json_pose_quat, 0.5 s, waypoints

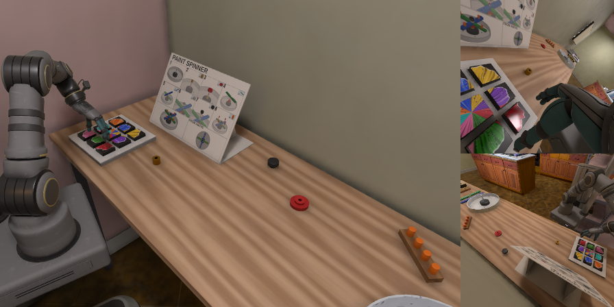R 279 323 927, 1 0 -100, 40 -92 1, 76, tips 12 -5 105, 18 84 106, 3 83 105. Base. Camera 139 -712 1556, 44 67 -60, 85 -53 2
{"arm": {"position": [0.279, 0.323, 0.927], "rotation": [0.003, 0.979, 0.205, 0.003], "gripper": 0.076, "thumb": [0.012, -0.005, 0.105], "index": [0.018, 0.084, 0.106], "middle": [0.003, 0.083, 0.105]}, "base": [0.000, 0.000, 0.000]}

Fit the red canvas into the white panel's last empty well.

{"arm": {"position": [0.260, 0.341, 0.979], "rotation": [0.000, 0.943, 0.332, 0.000], "gripper": 0.078, "thumb": [0.012, -0.006, 0.105], "index": [0.018, 0.084, 0.105], "middle": [0.003, 0.084, 0.105]}}
